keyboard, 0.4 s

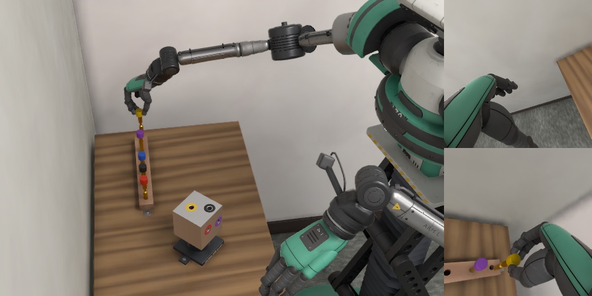R -244 1106 1405, -1 100 -1, -92 -1 39, 14, tips 15 31 124, 23 60 126, 6 59 125, -10 41 57, -22 40 52. L 131 836 601, 0 100 1, 92 -1 40, 96, tips 15 12 123, 21 -106 124, 4 -106 125, -13 -107 122, -28 -104 102. Base. Camera 2076, 0 67 75, 100 -1 0

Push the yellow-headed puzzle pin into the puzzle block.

R> d42 r34 s36 q14 x13 thumb 0 1 0 index 0 -1 0 ring -1 2 -1 little 0 1 -1
